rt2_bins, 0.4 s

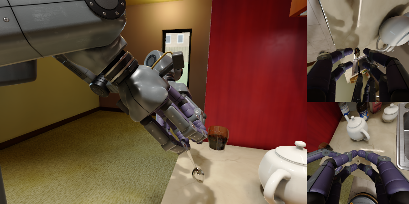R 620 -221 171, 70 17 -70, -5 -96 -28, 0, tips 22 -9 176, 22 8 175, -22 9 176, -22 -9 176. L 634 -127 118, 27 -63 -73, 85 -19 48, 28, tips 22 24 176, 22 -24 176, -22 -23 176, -22 23 176. Camera 536 -567 314, 2 98 -21, 100 -2 1

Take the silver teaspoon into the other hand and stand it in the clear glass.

0 142 150 137 122 128 148 255 128 128 128 128 128 128 128 128 128 128 128 128 99 181 145 128 128 128 208 128 128 128 128 128 128 128 128 128 128 128 128
